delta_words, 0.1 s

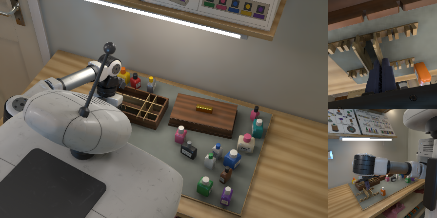R -203 1245 1032, -15 91 -38, 93 -1 -37, 2. Base. Camera 1303, 1 75 66, 100 -1 0

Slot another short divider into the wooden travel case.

R right 1 up 24 away 2 cw 4 close 2
